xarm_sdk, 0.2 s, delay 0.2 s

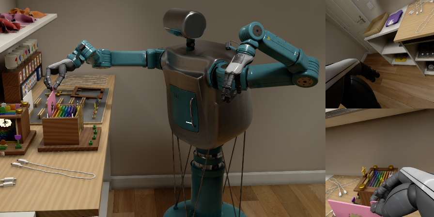R 724 -91 210, 42 63 -66, 84 -54 2, 0, tips 15 41 124, 24 53 125, 6 54 125. L 297 469 246, 0 0 -100, -91 -42 0, 96, tips 15 12 123, 21 -106 124, 4 -106 125. Base. Camera 1284 1536 638, -53 -80 -30, -84 55 1
right.set_servo_cartesian([724.4, -90.6, 210.3, 178.5, -48.8, 58.4])
right.set_gripper_position(0)
right.move_thumb(15.0, 40.9, 124.0)
right.move_index(24.1, 53.4, 125.3)
right.move_middle(6.2, 54.0, 124.8)
left.set_servo_cartesian([297.0, 469.4, 245.6, 179.9, 0.0, -65.0])
left.set_gripper_position(850)
left.move_thumb(15.2, 12.0, 123.1)
left.move_index(21.2, -105.7, 124.2)
left.move_middle(4.1, -106.2, 125.3)
base.move(0.0, 0.0, 0.0)

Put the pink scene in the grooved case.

right.set_servo_cartesian([723.5, -90.0, 155.6, 178.6, -48.9, 58.3])
right.move_thumb(17.1, 56.6, 117.7)
right.move_index(22.2, 45.7, 122.1)
right.move_middle(5.8, 47.6, 121.6)
left.set_servo_cartesian([296.7, 469.4, 245.5, 179.9, 0.0, -65.0])
base.move(-0.1, 0.0, 0.0)
